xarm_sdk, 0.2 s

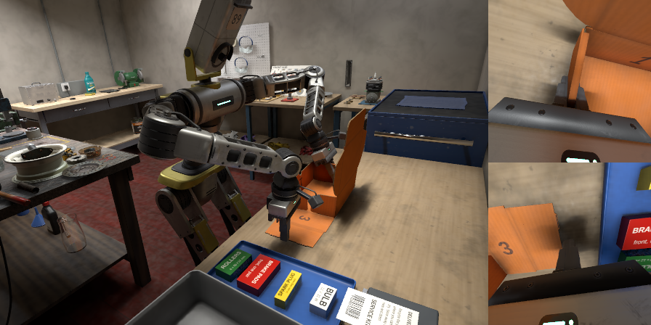R 444 -219 27, -3 0 -100, 10 -100 0, 0. L 453 187 27, 48 1 -88, 1 -100 0, 9. Base. Camera 743 -816 508, -53 76 -37, 83 55 -6
right.set_servo_cartesian([444.4, -219.3, 27.2, -179.8, 1.7, 5.5])
right.set_gripper_position(0)
left.set_servo_cartesian([452.8, 186.8, 27.3, -179.7, -28.4, 0.2])
left.set_gripper_position(71)
base.move(0.0, 0.0, 0.0)

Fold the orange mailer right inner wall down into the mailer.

right.set_servo_cartesian([445.3, -218.1, 16.5, -179.8, 1.8, 5.5])
left.set_servo_cartesian([452.9, 185.7, 22.4, -180.0, -28.0, 0.3])
left.set_gripper_position(47)
